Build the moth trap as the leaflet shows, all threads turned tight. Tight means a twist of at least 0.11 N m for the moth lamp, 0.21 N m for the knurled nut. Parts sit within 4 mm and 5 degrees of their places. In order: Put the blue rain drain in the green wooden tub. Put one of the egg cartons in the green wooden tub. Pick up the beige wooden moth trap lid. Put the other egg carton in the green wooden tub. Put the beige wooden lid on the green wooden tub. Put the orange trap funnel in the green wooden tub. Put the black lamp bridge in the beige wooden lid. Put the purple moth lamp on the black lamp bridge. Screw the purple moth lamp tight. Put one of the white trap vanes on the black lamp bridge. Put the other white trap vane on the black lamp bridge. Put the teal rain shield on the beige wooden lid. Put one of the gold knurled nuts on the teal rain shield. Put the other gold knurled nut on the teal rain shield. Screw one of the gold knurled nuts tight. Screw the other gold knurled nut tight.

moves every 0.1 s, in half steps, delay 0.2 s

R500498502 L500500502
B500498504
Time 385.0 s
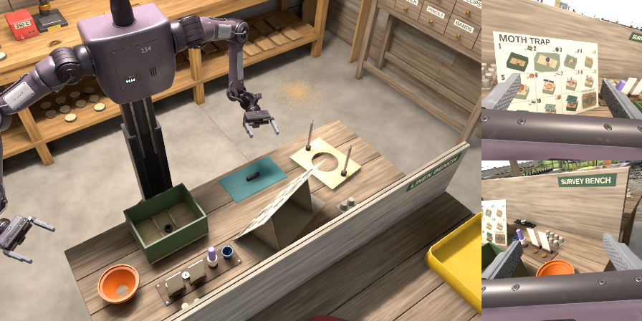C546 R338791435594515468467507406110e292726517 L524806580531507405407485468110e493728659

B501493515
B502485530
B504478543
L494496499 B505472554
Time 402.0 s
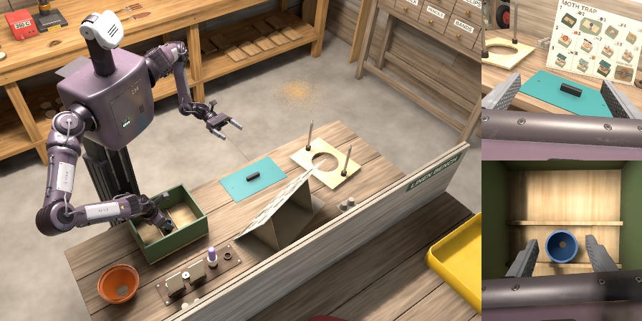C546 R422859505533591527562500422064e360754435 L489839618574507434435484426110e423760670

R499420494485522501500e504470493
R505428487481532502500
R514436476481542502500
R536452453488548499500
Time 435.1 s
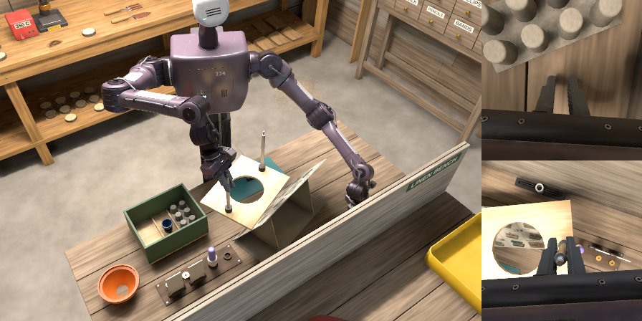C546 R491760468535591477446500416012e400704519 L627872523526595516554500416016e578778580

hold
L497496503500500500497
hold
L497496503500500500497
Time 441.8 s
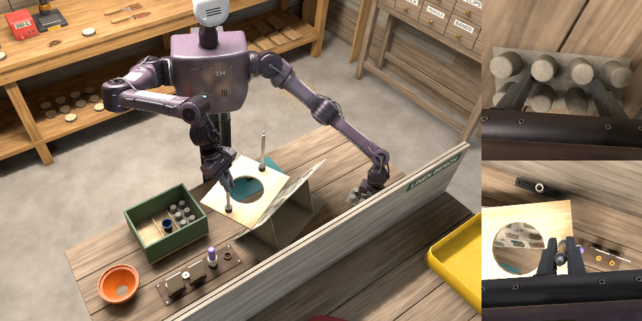C546 R491760468535591477446500416012e400704519 L641872540509598515586500449081e583773580

L495496505500502500497
L497494503
L497494503498500500497
hold
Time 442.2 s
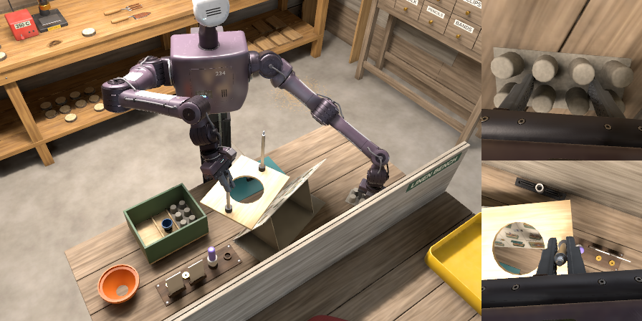C546 R491760468535591477446500416012e400704519 L641872540510598515585500448075e583773581

L497496503500500500497
hold
L496496501500500500497
hold
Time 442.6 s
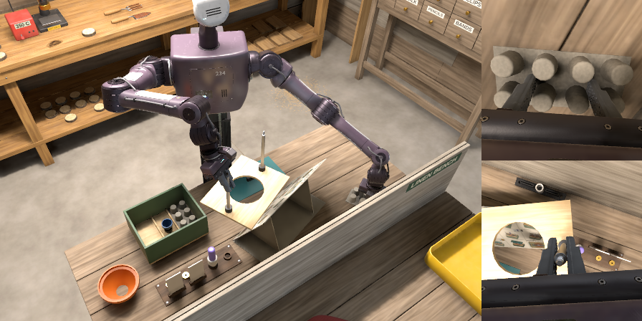C546 R491760468535591477446500416012e400704519 L642872540509598515586500448069e583773581

L495496503
hold
hold
R471502493502516499500 L495486503
R441506482502532499500e473492508 L494470501
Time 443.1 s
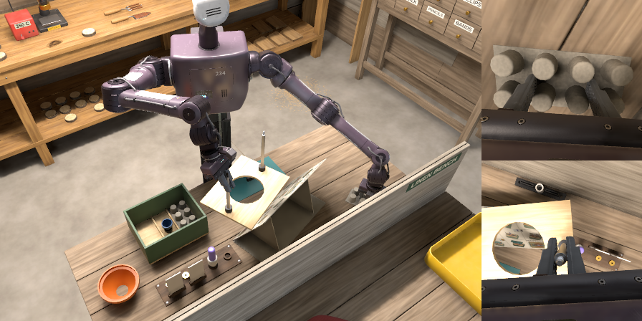C546 R491760468535591477446500416012e400704519 L641872540509598515586500448068e583773581

R416510474502544499500e462488514 L483446494500508500500
R404510471502552499500e462490514 L468428488500520500500
R398514470502556499500e466494513 L453418481500532500500
R402512469502554499500e473496512 L445418471500538500500
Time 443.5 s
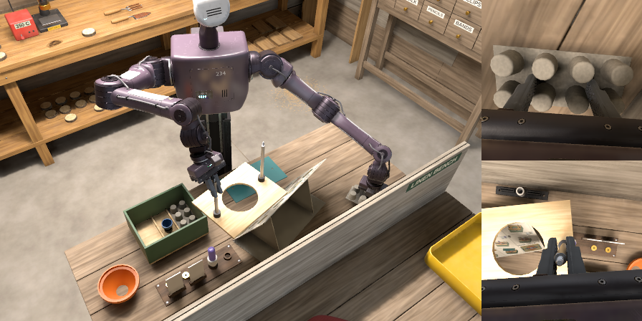C546 R475763462526591467422500437012e392702522 L638862538511598514582500442068e585773587

R425510476502542499500e484496509 L455436473500532500500e522470511
R450506484502530499500e492492506 L467454482500522500500e536444506
R462502489501522496500e495492505 L473466492500516502500e532444503
R461502491501520496500 L473468494500516502500e524454502
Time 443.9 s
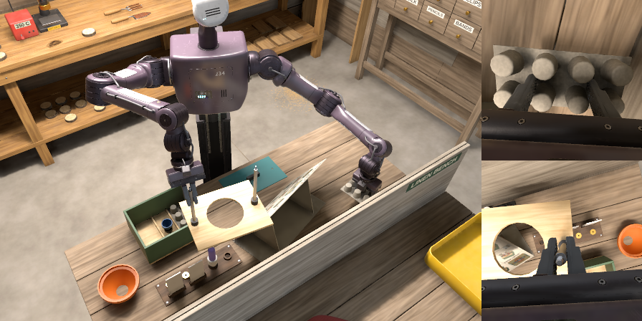C546 R458766456514591461406499466012e387700524 L629848533515598511566499425068e589767592

R455502491501522496500 L470462489500518500500e521456497
R434508485501536496500e497492505 L457444480500528500500e524440493
R414512474501548496500e497490505 L445426471500538502500e525424489
R414510474500546498500e498498500 L446428475501536502500e518430486
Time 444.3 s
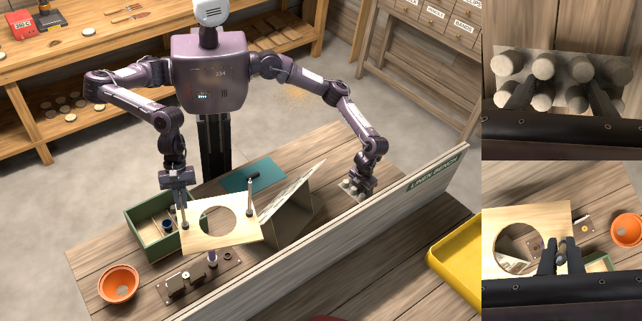C546 R450768454508591459402500481012e385700525 L624842530516598509556499417068e593759593

R428508481500540498500e502498500 L454440479500530500500e509446486
R440506486500534498500e506494501 L459448480500528500500e508456485
R444504487499532498500e504500499 L463452483500526500500e504460482
R444506487499532498500 L465452484500524500500e503460480
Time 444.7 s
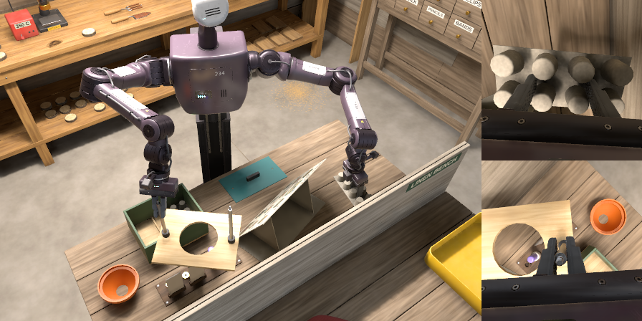C546 R433771448493591459401500516012e384698527 L613828524517598505533499406068e598744592

R444506487499530496500e501504496 L465454484500524500500e501460480
R444506487499530496500e504512491 L463452483500524500500e499460479
R444506485499530498500e501514494 L461450481500524500500e497460477
R444508487499532498500e509516488 L459448480500526500500e495458476
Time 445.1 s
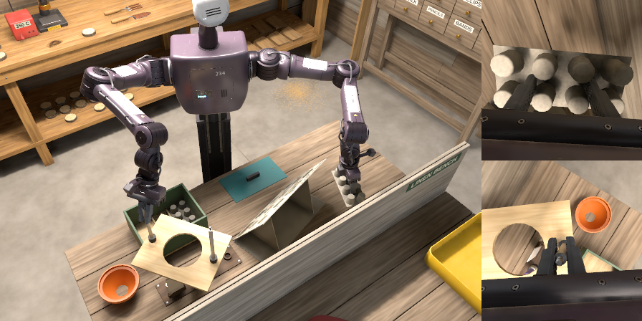C546 R421773444484591462408500539012e384698526 L605818520518598502515500401068e599734590

R445506487499532496500 L459448480500528500500e493458476
R449504488499528496500 L446442475500534500500e490450471
R455504490499524498500 L429438471500540500500e487448466
R468500495499516498500 L413442469500546500500e484452461
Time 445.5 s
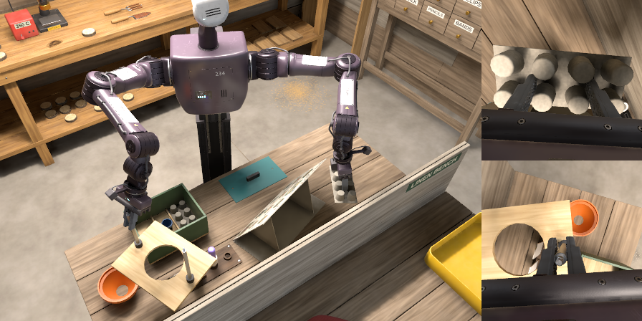C546 R409775441475591467420500560012e385701525 L597807515518598499494500400068e598726587

L402456471500548500500
L398472472500546500500e477460449
R501496504497500497500 L395486475500544500500e470460442
L392494477500544500500e469466441
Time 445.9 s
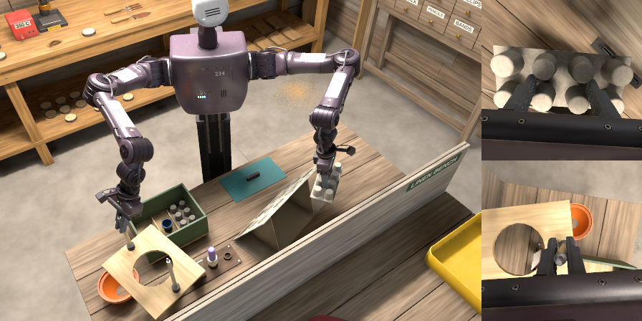C546 R404776439472591471426499568012e387702524 L577797508517598493460500408068e596716581

R500496502497500497500 L392498479500544502500
L392498481500544502500
L390498480500544500500
L392498479500542500500
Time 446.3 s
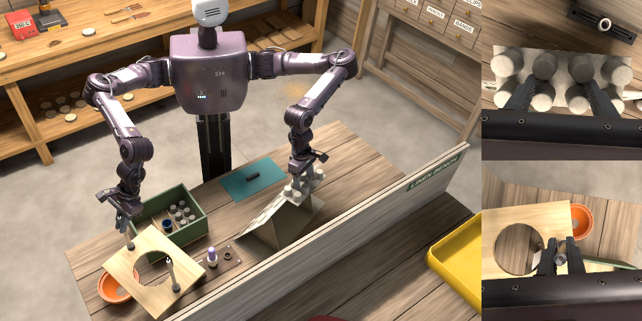C546 R404776439472591470426500568012e386702524 L554796503513598488432500427068e589709569

R501496504496500499500 L392500479500542502500e445482436
L393502481500544502500e440484439
L393504485500544500500e436488440
L392514489500544500500
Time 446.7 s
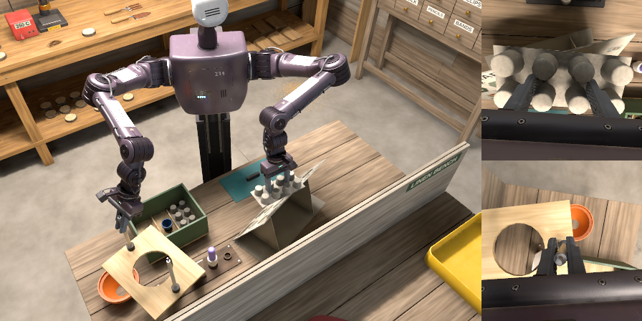C546 R404776439471591469426500568012e386702524 L527796497508598484410500456068e576704553

L393522492500546502500
L396530496500546502500
L401540504500544500500
L404546508500544500500
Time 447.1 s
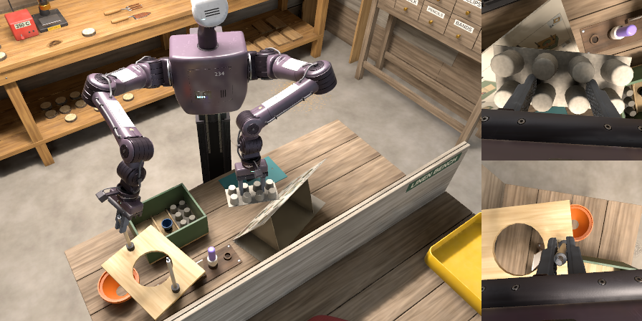C546 R403776439472591469426500568012e386702524 L503801495502599483401501490068e562705541

L406548509500544502500
L405550511500542502500
L407552511500542502500
L407552511500544502500
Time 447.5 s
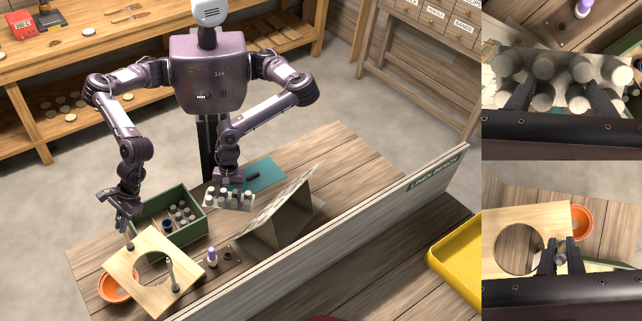C546 R403776439472591469426500568012e386702524 L484811496497599484402501519068e550709534

L407552511500544500500
L409550512498542500500
L413548513498540501500
L430538510500534502500
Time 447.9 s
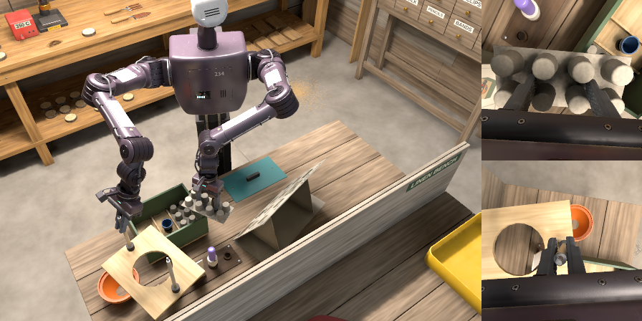C546 R403776439472591469426500568012e386702524 L463823498493599486413501550068e533716528

L449528509500526502500
L472514506500514502500
L491504504
hold
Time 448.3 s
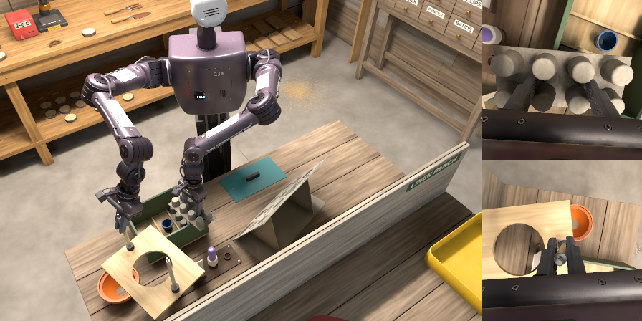C546 R403776439472591469426500568012e386702524 L449831500489599488427500569068e519723526

hold
hold
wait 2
R506494501 L507498504
hold
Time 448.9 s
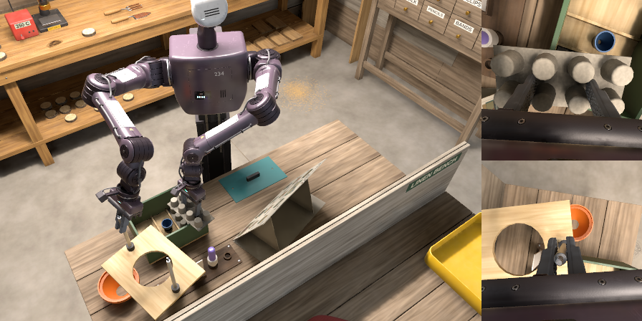C546 R403776439472591469426500568012e386702524 L448831500488599488427500569068e518724526

hold
hold
L501498502
hold
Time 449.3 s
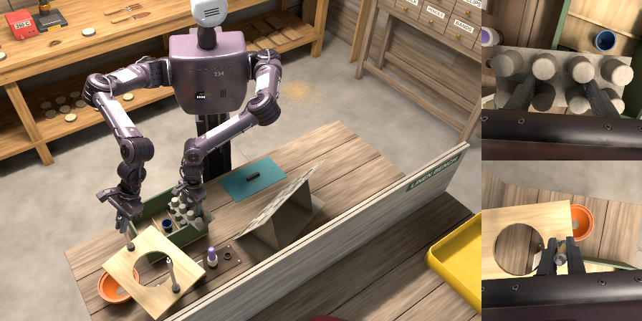C546 R404776439472591469426500568012e386702524 L449831500488599488427500569068e519723526

B503495492
B510484476
B517472458
B522464447
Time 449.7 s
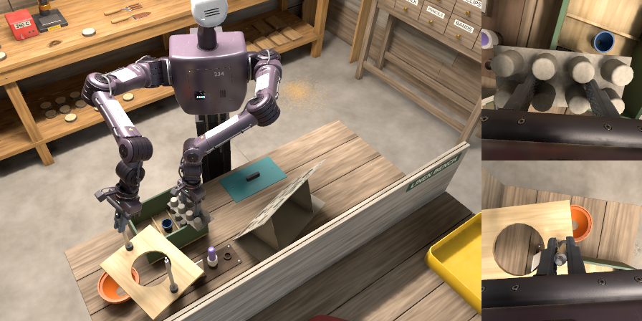C546 R401775440471591469427500569012e385702524 L447831500488598488429500570068e517723525

B523462444
B520466450
R510488509497500497500 B514476463
B506489483
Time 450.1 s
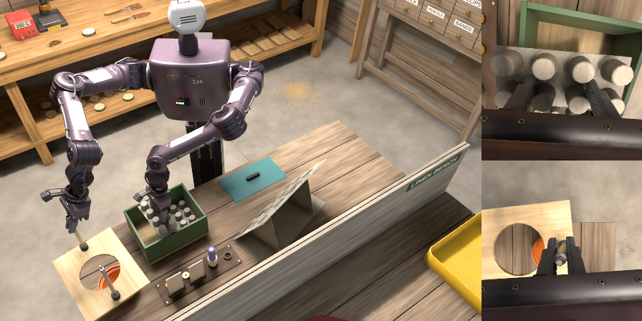C546 R357777440467591475440500580012e360702527 L413832492487599491440500580068e491724509

hold
hold
hold
hold
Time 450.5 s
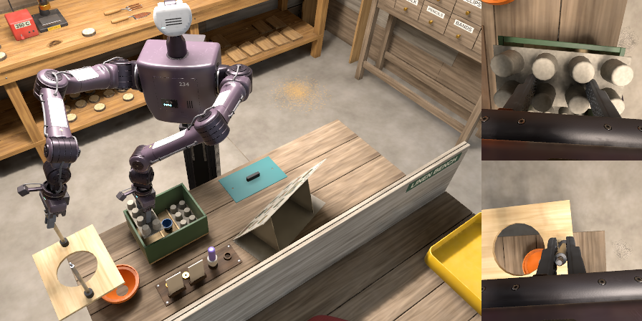C546 R347775444466591476443500582012e348701530 L405831493486599491444500583068e479723503

hold
hold
hold
hold
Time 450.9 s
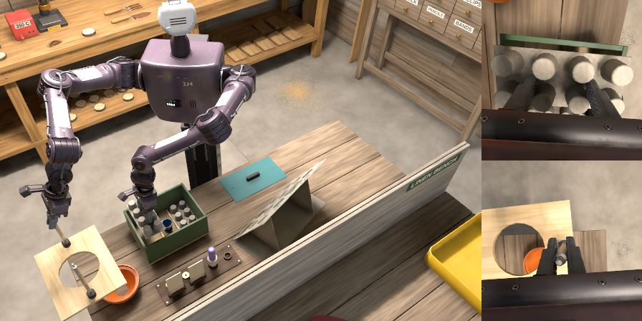C546 R346777443466591476443500582012e349702530 L404831493486599491444500583068e478724504

hold
R503494503 L501512502500500500500
L493530503502500499500
R497498503 L493534503
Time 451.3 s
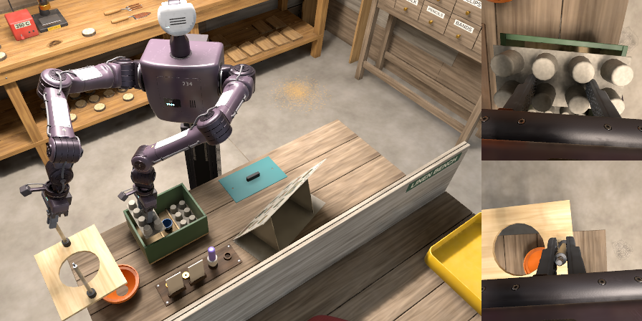C546 R348776444466591476443500582012e349702530 L405832493486599491444500583068e478724504

L499528504
L505514503
hold
hold
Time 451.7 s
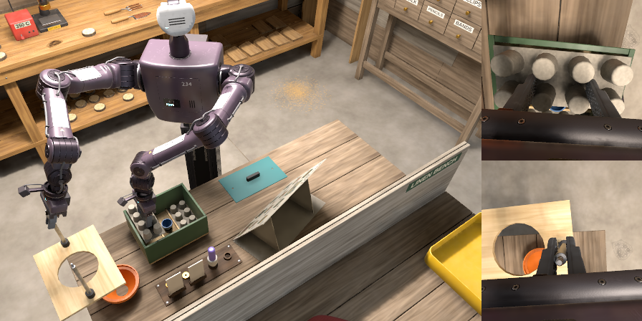C546 R346776444466591476443500582012e348702530 L403838493487599492444499583068e476728504

hold
hold
hold
R503496503 L500498502
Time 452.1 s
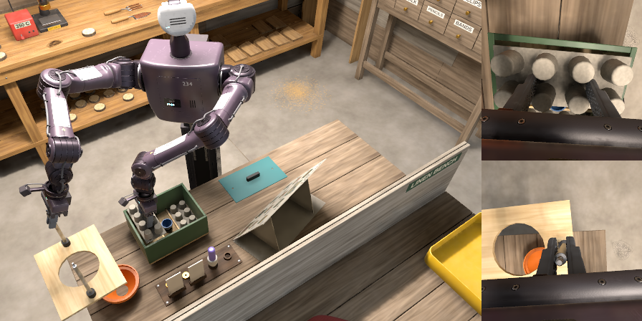C546 R347776444466591476443500582012e348702530 L404838493487599492444499583068e476728504

hold
hold
hold
L505512503
L507530504
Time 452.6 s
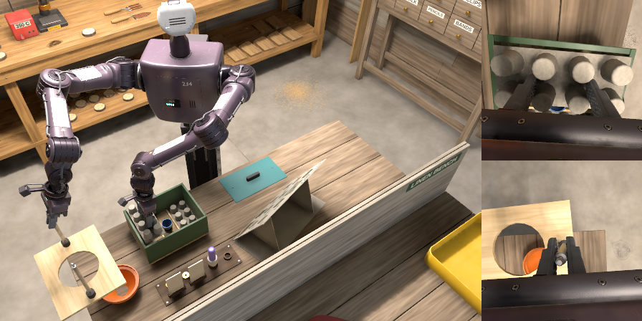C546 R347776444466591476443500582012e348702530 L403838493487599492444499583068e476728504

L505552503e493554503
L501568502e492576506
L501570502e500582510
L501564502e499578514
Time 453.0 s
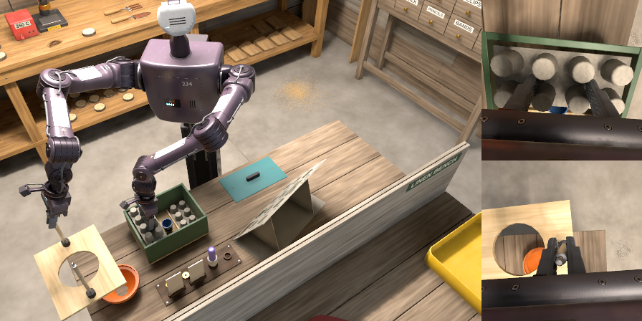C546 R347776444466591476443500582012e348702530 L404847493487599492444499583068e475738505

L502556500e494566517
L498546500e487556520
L498536501e488540518
L501528502e491534514
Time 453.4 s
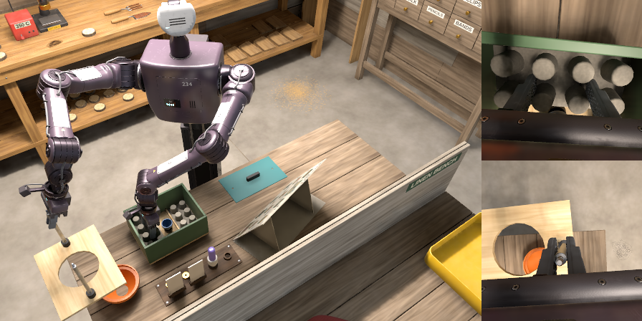C546 R347776444466591476443500582012e348702530 L404860493487599492444499583068e475750507

L504526501e495534513
L504524501e493528513
L504514501e492516508
hold
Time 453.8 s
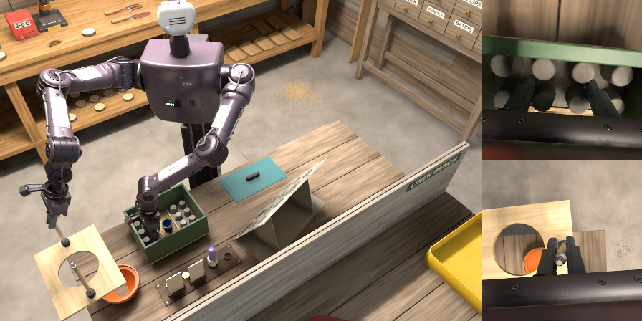C546 R347776444466591476443500582012e348702530 L403868493487599492444499583068e474758510

L503502503500500500500
hold
L503502503500500500517
hold
hold
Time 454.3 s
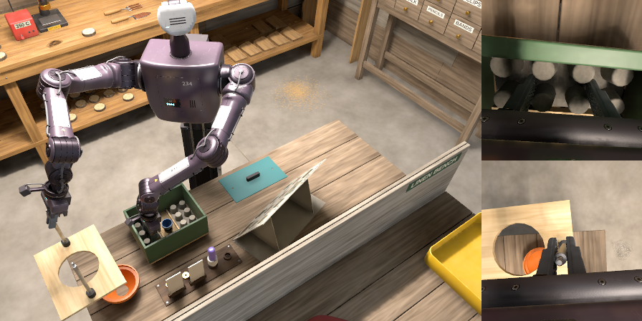C546 R347776444466591476443500582012e348702530 L403869493487599492444500583068e474759511

hold
hold
L501498502
hold
hold
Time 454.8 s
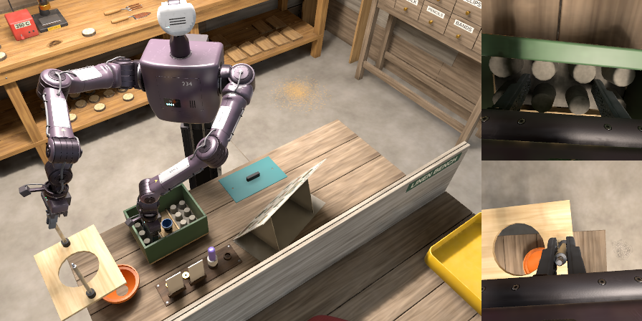C546 R347776444466591476443500582012e348702530 L403870493487599492444500583085e474760511

hold
hold
hold
L501470502
L501440502
